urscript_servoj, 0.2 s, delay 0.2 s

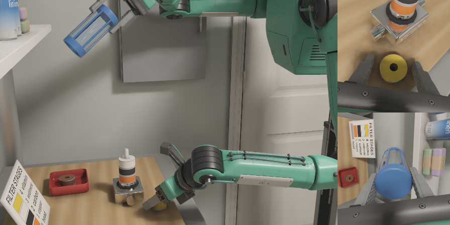R joints 90 -9 -74 80 -136 79 -31, 631 270 1349, 68 37 -64, 56 31 77, 56. L joints -10 12 10 106 47 -64 131, 512 284 880, 58 -45 -68, -61 -79 0, 68. Torso joints 822. Camera 470 1197 1387, 1 -96 -28, -100 -1 -1
servoj([1.5650, -0.1644, -1.2940, 1.4027, -2.3824, 1.3725, -0.5458]) # right
rq_move(125) # right
servoj([-0.1754, 0.2032, 0.1666, 1.8525, 0.8231, -1.1153, 2.2831]) # left
rq_move(97) # left
set_torso([0.822])

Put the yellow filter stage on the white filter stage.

rq_move(148) # right
servoj([-0.1747, 0.2029, 0.1664, 1.8527, 0.8225, -1.1168, 2.2848]) # left
rq_move(162) # left
